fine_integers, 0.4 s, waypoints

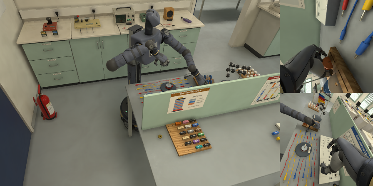R 359 -210 349, -6 9 -99, 84 54 0, 40, tips 15 9 116, 15 85 117, 7 43 74, -10 40 66, -22 39 60. L 648 164 39, 47 52 -72, -74 67 0, 36, tips 15 -12 124, 15 -82 125, 6 -43 74, -10 -40 66, -22 -39 59. Base. Camera 1008 -1283 1238, -45 56 -70, 76 65 3
35850,-20986,34935,-14564,-26701,-806,4005,1464,907,11602,1521,8475,11696,664,4349,7445,-1001,3996,6625,-2170,3885,5965,64809,16360,3916,-9752,22022,3944,3598,1513,-1153,12427,1496,-8183,12530,611,-4319,7389,-1006,-4049,6573,-2150,-3898,5933,0,0,0

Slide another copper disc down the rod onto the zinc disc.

35836,-20973,34940,-14565,-26702,-806,4012,1474,905,11597,1509,8551,11747,665,4349,7455,-1006,3994,6617,-2129,3933,5935,64830,16362,3566,-9749,22019,3939,2725,1505,-1551,12427,1496,-7474,12517,613,-4334,7360,-1007,-4020,6514,-2126,-3901,5941,0,2,0
